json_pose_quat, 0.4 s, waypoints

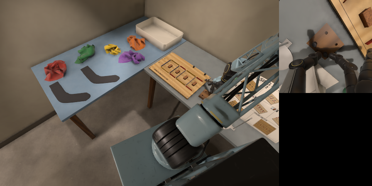R 286 -590 45, 3 -2 -100, 89 -45 4, 21, tips 0 -24 176, 30 124 157, 0 21 178, -30 125 157. Base. Head -25 56. Camera 4 173 923, 50 -23 -83, -42 -91 0
{"arm": {"position": [0.286, -0.590, 0.045], "rotation": [0.017, 0.851, 0.524, 0.008], "gripper": 0.021, "thumb": [0.000, -0.024, 0.176], "index": [0.030, 0.124, 0.157], "middle": [0.000, 0.021, 0.178], "ring": [-0.030, 0.125, 0.157]}, "base": [0.000, 0.000, 0.000], "head": [-0.437, 0.983]}

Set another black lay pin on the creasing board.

{"arm": {"position": [0.286, -0.590, 0.043], "rotation": [0.018, 0.851, 0.524, 0.009], "gripper": 0.000, "thumb": [0.000, -0.015, 0.176], "index": [0.030, 0.124, 0.158], "middle": [0.000, 0.012, 0.178], "ring": [-0.030, 0.125, 0.156]}}
